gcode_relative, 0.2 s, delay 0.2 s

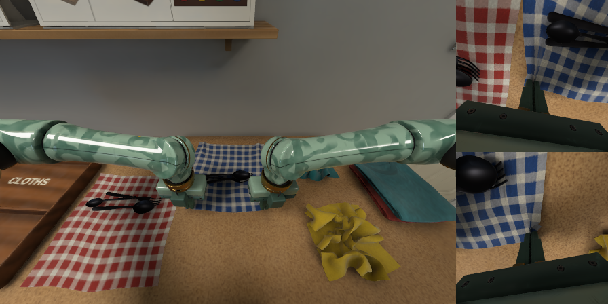R 395 -107 836, 0 2 -100, 11 -99 -2, 2. L 397 113 836, -1 0 -100, -4 -100 0, 2. Base. Head 0 46. Camera 194 0 1267, 70 0 -72, 0 -100 0

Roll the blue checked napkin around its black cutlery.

T1 G91 G1 X6.7 Y-0.2 Z10.5 A-0.1 B0.9 C-2.7 S3.2
T2 G91 G1 X6.8 Y0.0 Z10.3 A0.0 B0.9 C0.8 S3.4
